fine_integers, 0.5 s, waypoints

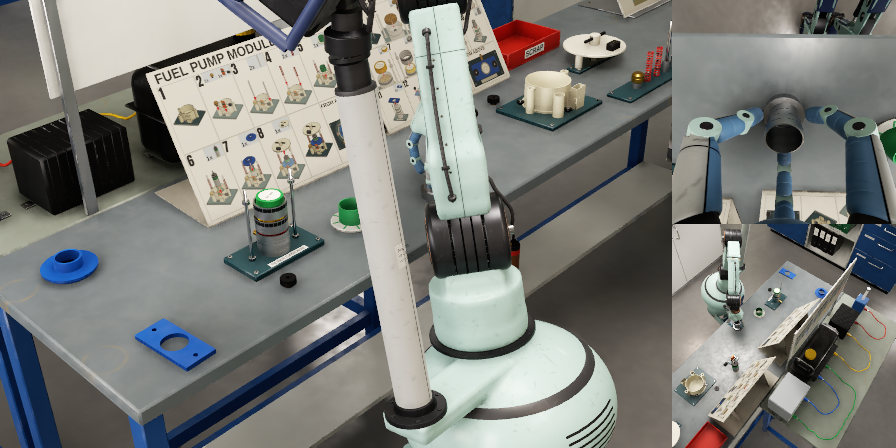R 245 -250 48, 1 0 -100, 49 87 1, 56, tips 0 -35 146, 31 18 146, -31 18 146. Base. Camera -821 972 910, 64 -57 -51, -69 -72 -5
24522,-25045,4841,7981,30325,91,5559,0,-3542,14627,3126,1786,14601,-3101,1821,14639,0,0,0

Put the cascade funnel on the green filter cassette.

24520,-25058,5400,7983,30323,88,2238,0,-1581,14161,964,543,14006,-843,506,13933,0,-19,0
